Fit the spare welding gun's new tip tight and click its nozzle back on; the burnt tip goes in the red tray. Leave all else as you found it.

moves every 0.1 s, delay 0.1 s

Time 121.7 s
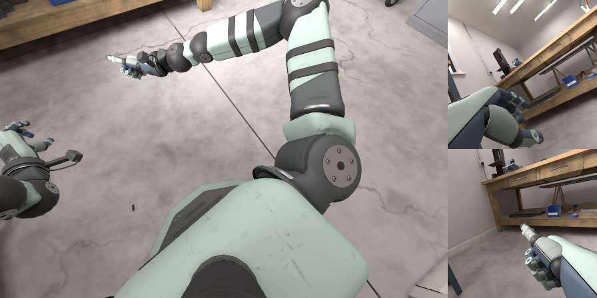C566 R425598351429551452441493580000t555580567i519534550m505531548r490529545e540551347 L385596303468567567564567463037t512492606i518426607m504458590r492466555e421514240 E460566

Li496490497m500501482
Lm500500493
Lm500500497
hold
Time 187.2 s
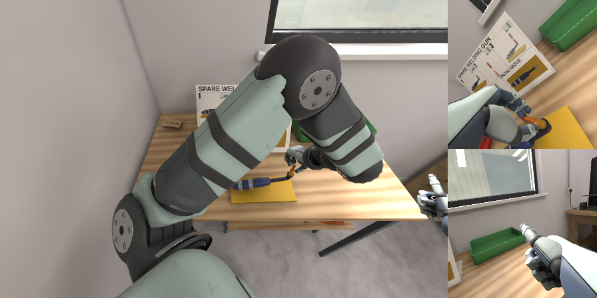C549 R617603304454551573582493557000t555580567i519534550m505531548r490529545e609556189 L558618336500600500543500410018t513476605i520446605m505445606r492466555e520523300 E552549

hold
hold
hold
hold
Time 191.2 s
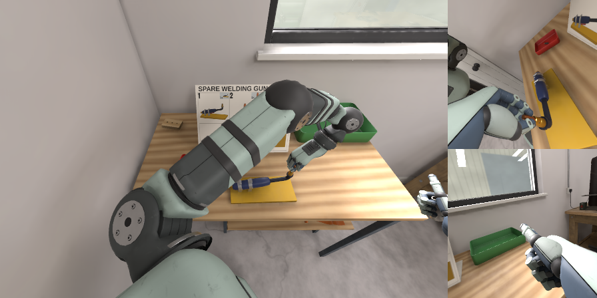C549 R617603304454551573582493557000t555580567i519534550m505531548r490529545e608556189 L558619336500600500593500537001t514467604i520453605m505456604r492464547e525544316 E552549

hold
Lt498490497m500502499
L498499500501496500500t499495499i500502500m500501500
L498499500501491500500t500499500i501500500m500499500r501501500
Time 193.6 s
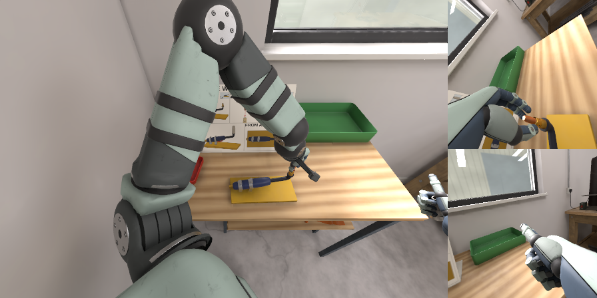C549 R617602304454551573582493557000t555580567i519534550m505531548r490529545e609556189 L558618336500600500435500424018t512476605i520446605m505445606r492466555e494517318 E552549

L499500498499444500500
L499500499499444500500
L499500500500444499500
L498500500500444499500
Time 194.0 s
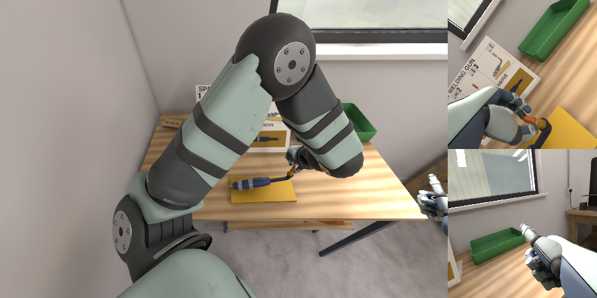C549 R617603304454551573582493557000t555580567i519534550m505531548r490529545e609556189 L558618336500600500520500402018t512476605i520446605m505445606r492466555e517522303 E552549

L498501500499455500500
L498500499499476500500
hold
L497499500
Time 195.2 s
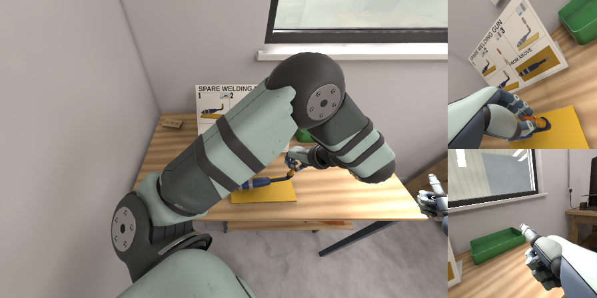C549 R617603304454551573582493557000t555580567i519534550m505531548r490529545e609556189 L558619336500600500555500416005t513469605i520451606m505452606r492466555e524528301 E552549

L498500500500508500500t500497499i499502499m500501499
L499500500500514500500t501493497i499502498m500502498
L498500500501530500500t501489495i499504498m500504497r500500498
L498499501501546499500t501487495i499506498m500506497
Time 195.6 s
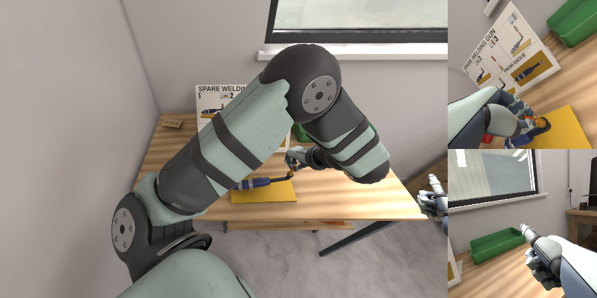C549 R617603304454551573582493557000t555580567i519534550m505531548r490529545e609556189 L558619336499600500539500408002t513468605i520453605m505453605r492466555e522526301 E552549

L499499501500553499500r500500497e467481519
L499499502501553500500
L500499502501553500500r500500498
L500498502501552500500r500500498
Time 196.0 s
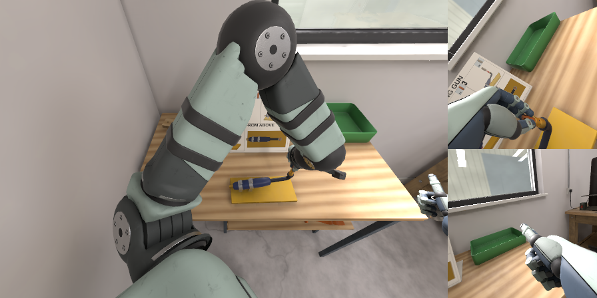C549 R617602305454551573582493557000t555580567i519534550m505531548r490529545e609556189 L558619336500600500456500410001t513468605i520454605m505454605r492466552e505517311 E552549

L500499502501551500500e454501534
L500499502501551500500r500500498e459505529
L500498502501552500500
L500499502501554500500
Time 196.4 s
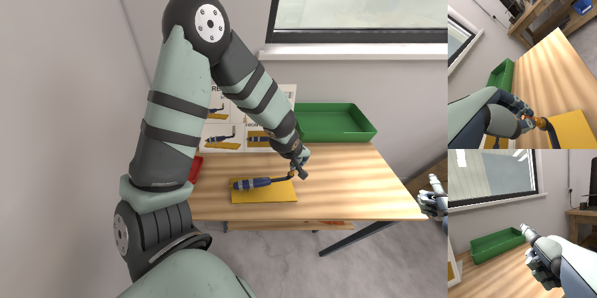C549 R617602304454551573582493557000t555580567i519534550m505531548r490529545e609556189 L558619336499600500406499465001t513468605i520454605m505454605r492466549e487518324 E552549

L500499502501555500500m500504498r500499498
L500499502501555500500
L500499501501555500500
L500499501501555501500
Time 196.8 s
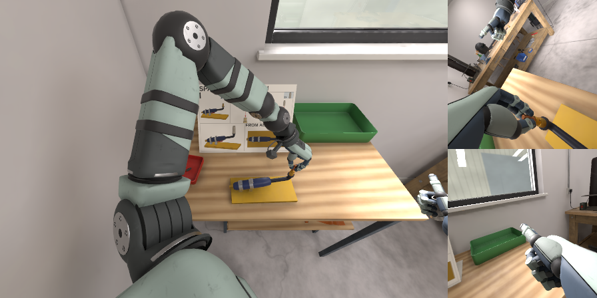C549 R617602304454551573582493557000t555580567i519534550m505531548r490529545e610556189 L559619336500600500406500533001t514467605i521453605m506454605r492465548e483524331 E552549

L500500500501555501500t499488495r499499499
L500500500501555501500
L500500499501555501500
L500500499501555502500
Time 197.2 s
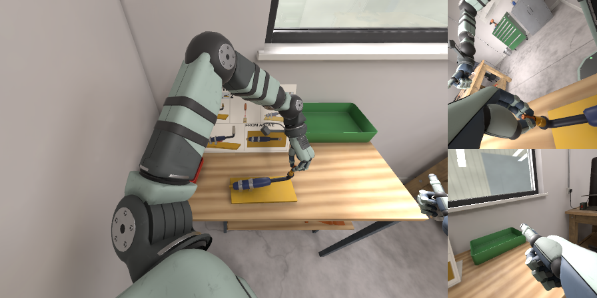C549 R617602304454551573582493557000t555580567i519534550m505531548r490529545e609555189 L559619336501600500458500591001t514467604i521453606m506454605r491464547e494531333 E552549

L499500498501555502500
L499500498501555501500
L498500498501555501500
L498500498501554501500
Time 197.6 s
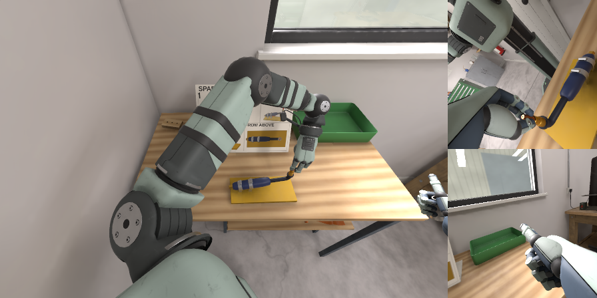C549 R617602304454551573582493557000t555580567i519534550m505531548r490529545e609555189 L558619336501600500546500589001t513467604i521453605m505454605r491464547e514542327 E552549

L498500498501554501500
L498499498501553501500
L498499499501536501500
L498499499501515500500
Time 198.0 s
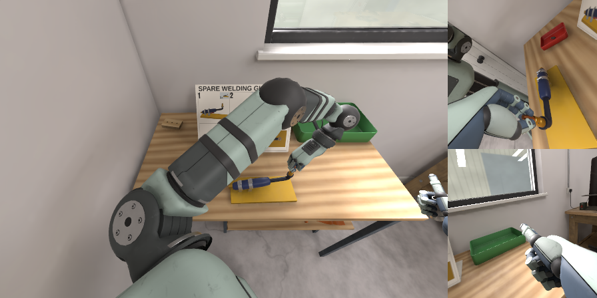C549 R617602304454551573582493557000t555580567i519534550m505531548r490529545e609555189 L558619336500600500591500542001t513467604i521454605m505454605r491464547e524544318 E552549

hold
hold
L497499499500496500500t499490497i498504498m500503499r500499500
L497499500500489500500t499496499i499502500m500501500
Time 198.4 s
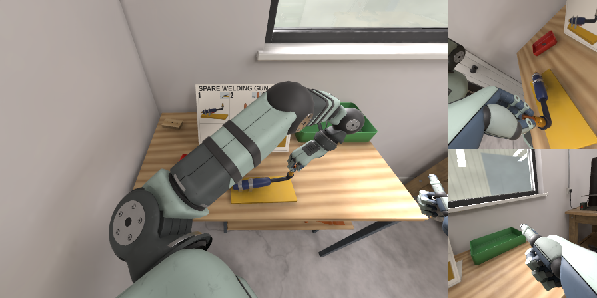C549 R617602304454551573582493557000t555580567i519534550m505531548r490529545e609555189 L558619336500600500592500538001t513468604i520454605m506454605r491464547e526544315 E552549

L498500500500471499500t500500499i500499500m500499500r500501500
L497500500499454499500t501500500r500501500
L497500500499446499500t500501500i500499500m500499500
L498499501499444500500i500499500m500499500
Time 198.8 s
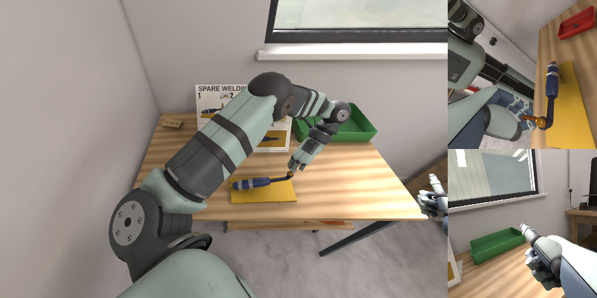C549 R617602304454551573582493557000t555580567i519534550m505531548r490529545e609555189 L558619336500600500557500582005t513470605i521452605m506453605r491465547e517543325 E552549

L498499500499444499500t501501500i500497500m500498500
L498499500499445499500t501505500i500494500m500494500r500500502
L499499500500445499500t500506500i500494500m500492500r500501504
L499499500500445499500m500495500r501502505
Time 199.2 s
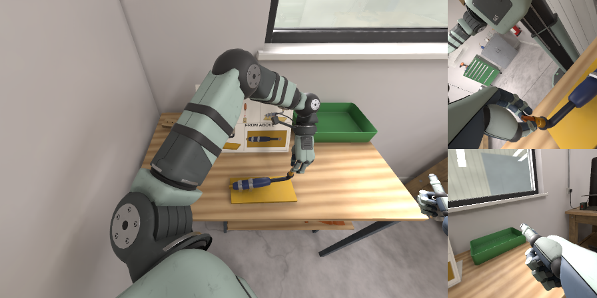C549 R617602304454551573582493557000t555580567i519534550m505531548r490529545e609555189 L558619336500600500489500599012t514472605i520448605m506448605r491465548e505537331 E552549

L499499500499445499500r501501505e461481505
L499499499499445499500r500500505
L499499499500445499500i499500500
L499499500500445499500r500500502
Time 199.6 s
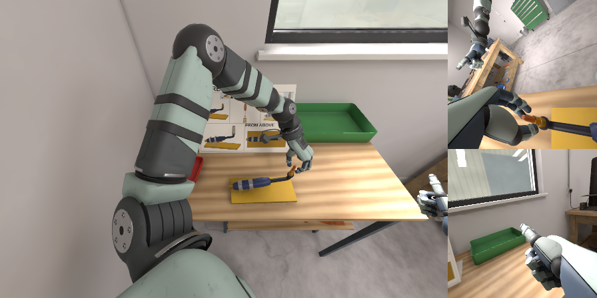C549 R617602304454551573582493557000t555580567i519534550m505531548r490529545e609556189 L558619336500600500420500560018t513476605i521445606m506445605r492466554e489529332 E552549

L500499500499445499500
L501499499499445499500
L501498499500446499500
L501498498500447499500e528486474
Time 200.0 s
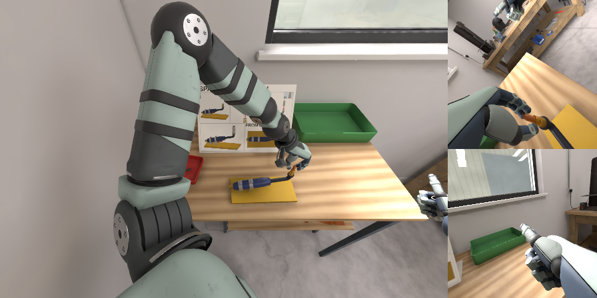C549 R617602304454551573582493557000t555580567i519534550m505531548r490529545e609556189 L558619336500600499401500483018t513476605i520445606m506445605r492466555e484521327 E552549

L500499498499448499500e533494478
L500500498499449499500
L500499499499448500500e550500465
L500499499499446500500
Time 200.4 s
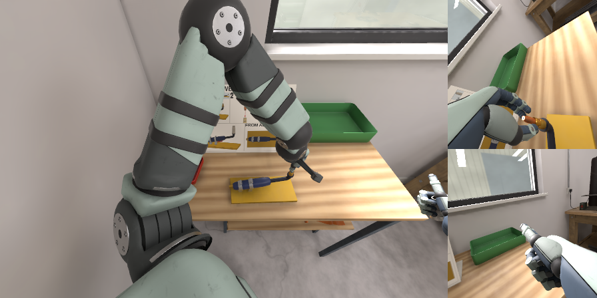C549 R617602304454551573582493557000t555580567i519534550m505531548r490529545e609556189 L558619336500600500439500421018t513476605i520445606m506445605r492466555e497516316 E552549

L499500499500444499500
L498500500500444499500
L498500500499444500500
L498500500499445500500
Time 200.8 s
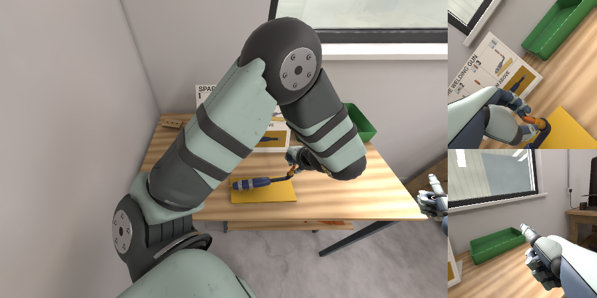C549 R617603304454551573582493557000t555580567i519534550m505531548r490529545e609556189 L558619336500600500516500401018t513476605i520445606m506445605r492466555e515521304 E552549

L498500500500461500500
L498500499500482500500
hold
hold
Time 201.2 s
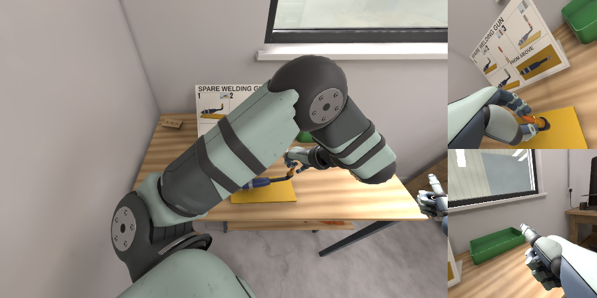C549 R617603304454551573582493557000t555580567i519534550m505531548r490529545e609556189 L558619336500600500559500419018t513476605i520445606m506445605r492466555e524529300 E552549

hold
hold
L499500501500501500500t500497500i500503500m500503500
L499500501500502500500t500494500i500506500m500505500
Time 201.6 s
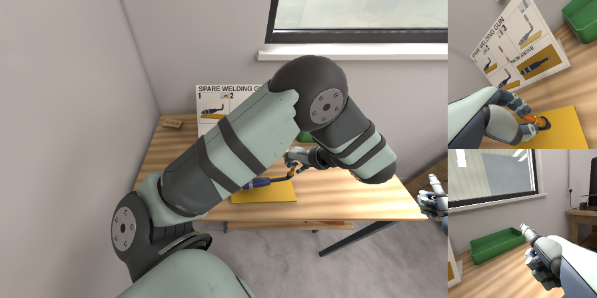C549 R617603304454551573582493557000t555580567i519534550m505531548r490529545e609556189 L558619336500600500558500419018t513476605i520445606m506445605r492466555e525529300 E552549

L498499500500503500500m500505500
L498499500500503499500t500495500i500506500m500505500
L498499500500504499500t500495500i500506500m500505500
L499500500500505500500t500495500i500507500m500505500
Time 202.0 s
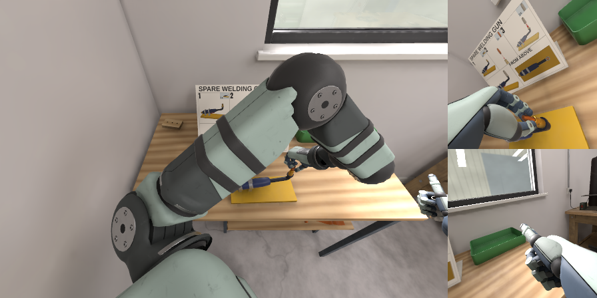C549 R617603304454551573582493557000t555580567i519534550m505531548r490529545e609556189 L558619336500600500555500416006t513470605i520452606m506451606r492466555e524528300 E552549

L499500500500508500500t500498499i500503499m500501499
L499500500500515500500t500494498i499504498m499503498r500500499
L498500500500530500500t501490496i499504497m499505497r500500497
L498499500501545500500t500492497i499504498m500504498
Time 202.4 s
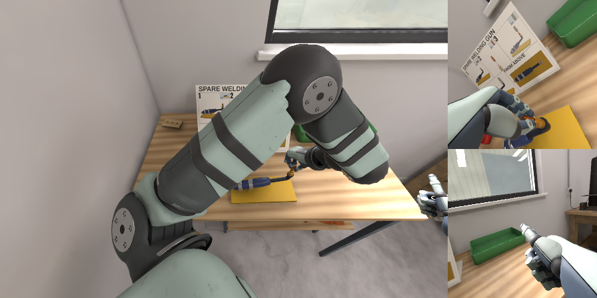C549 R617603304454551573582493557000t555580567i519534550m505531548r490529545e609556189 L558619336500600500539500408002t513468605i520455606m505452605r492466555e522526301 E552549

L498499500501552500500t500492497
L498499501501554500500t500491497m500505498r500500498e463485525
L499498501501553500500i499504499r500500498
L499498502501552500500t500489496i499505498m499506497r500500498
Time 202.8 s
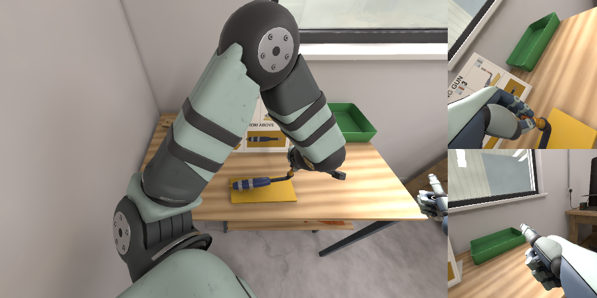C549 R617602304454551573582493557000t555580567i519534550m505531548r490529545e609556189 L558619336500600500464500407001t514467604i520455605m505452605r492466552e509518307 E552549

L499499502501551500500r500500498e456500534
L499499502501551500500r500500498e461504529
L499498502501552500500m500505498r500499498
L500499503501554500500
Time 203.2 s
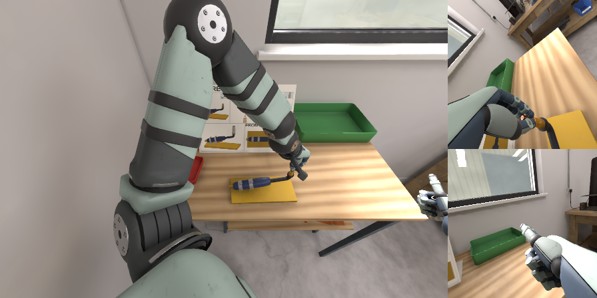C549 R617602304454551573582493557000t555580567i519534550m505531548r490529545e609556189 L558619335500600500410500456000t514467604i520456605m504454605r492466549e491517320 E552549

L500499503501555500500
L500499502501555500500t498489496r500499499
L501499502501555501500
L501499501501555501500
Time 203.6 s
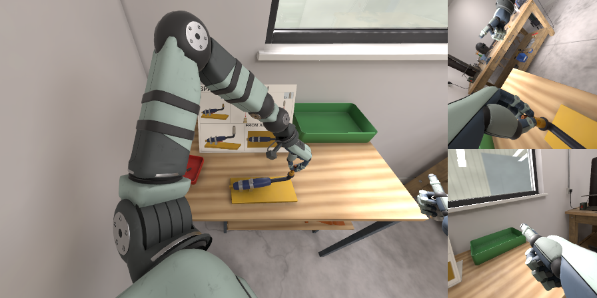C549 R617602304454551573582493557000t555580567i519534550m505531548r490529545e610556189 L559619335501600500406501533000t516467604i521455605m504456604r492465548e483524330 E552549

L500500500501555501500
L500500500501556500500
L500499499501555501500t496491497i498506498r500499499
L501499499501555501500
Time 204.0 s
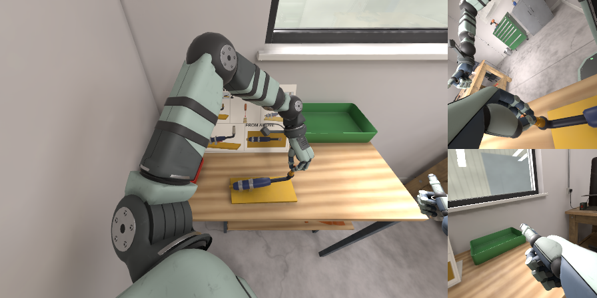C549 R617603304454551573582493557000t555580567i519534550m505531548r490529545e609556189 L558619336501600500467501594000t519463603i521454605m504458603r492464547e498534332 E552549

L500499498501555501500
L500499497502555501500
L499499497502556501500
L499499497501556501500t493496498
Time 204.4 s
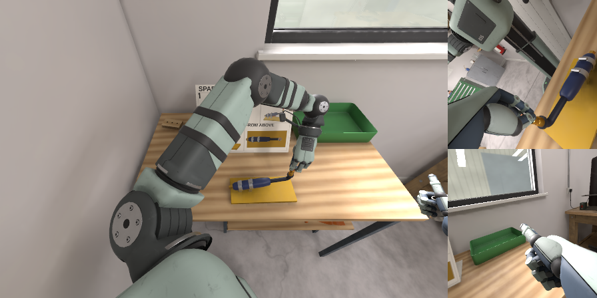C549 R617603304454551573582493557000t555580567i519534550m505531548r490529545e609556188 L558619336501600500535500594000t521461603i521453606m504461602r492463546e510540329 E552549

L499499497501555502500t493495498i497508497
L498498497502553501500
L498498497501537501500i498509497
L498498498501516501500
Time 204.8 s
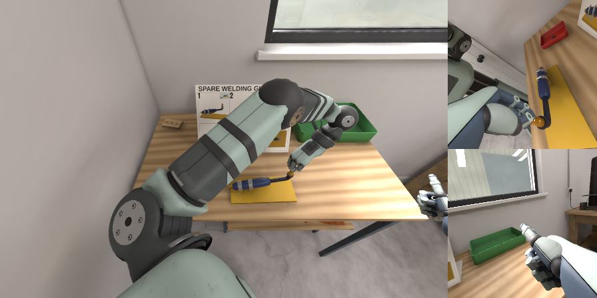C549 R617603304454551573582493557000t555580567i519534550m505531548r490529545e609555188 L558619336501600500590500543000t521460602i520452606m504463601r492463546e524545318 E552549

hold
hold
L498497498500497500500t493495498
L497495499500492500500t493498499i498506498m501494503r500501502
